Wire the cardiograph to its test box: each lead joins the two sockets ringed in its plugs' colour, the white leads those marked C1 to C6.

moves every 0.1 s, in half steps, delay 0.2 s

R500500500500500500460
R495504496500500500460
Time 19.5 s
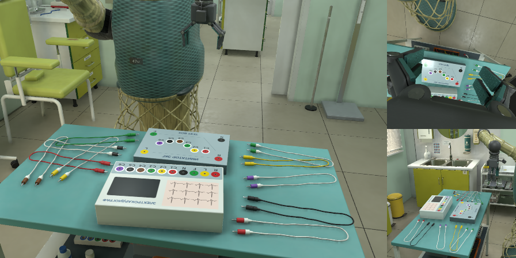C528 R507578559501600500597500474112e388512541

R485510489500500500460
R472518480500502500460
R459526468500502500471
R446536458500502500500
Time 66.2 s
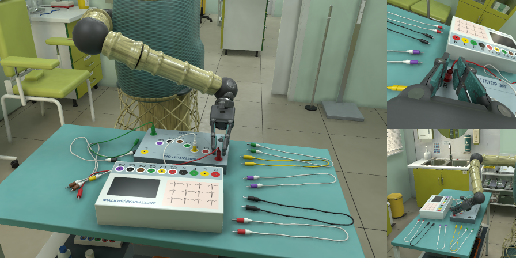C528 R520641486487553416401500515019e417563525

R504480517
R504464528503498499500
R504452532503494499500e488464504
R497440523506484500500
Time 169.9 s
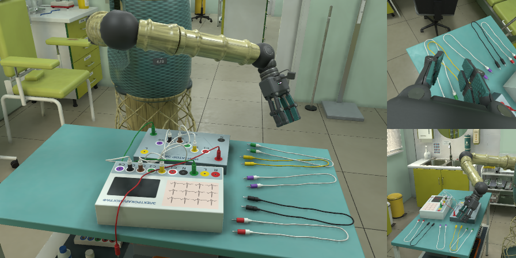C528 R575627506538581455424499435044e439555501

R454536475522450531500e465534486
R455536473519452532500
R455536473515452532500
R457534474512454533500
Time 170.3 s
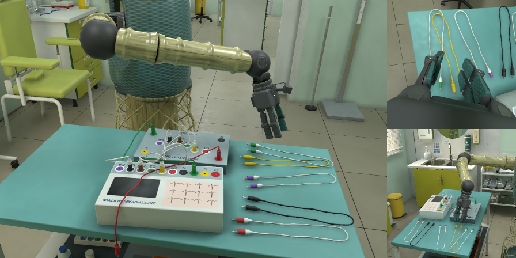C528 R565635500531594483453499412044e430561498

R458532476509456532500
R465528479506462528500
R472522484504470523500
R481514488500480515500
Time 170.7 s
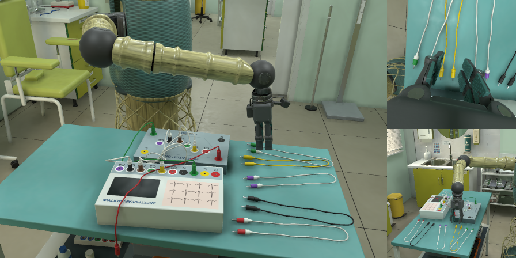C528 R556642494511599499485500401044e432565498

R489508491498488510500
R493502497500494506500
R498500499
R500500500
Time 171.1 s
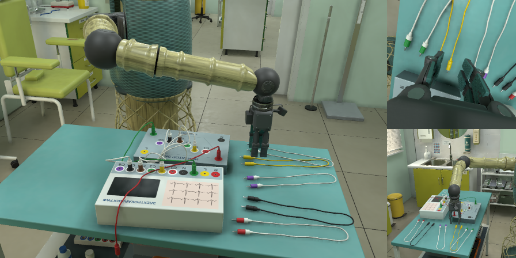C528 R552645492500600500499500400044e434565498

hold
hold
hold
R504512502500500500478
R506526502
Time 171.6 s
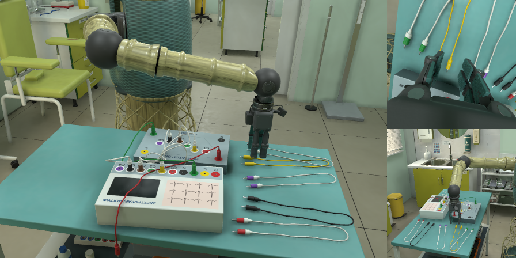C528 R552645492500600500499500400044e434565499

R508536501500498500500
R508538501
R506538502
R502534501
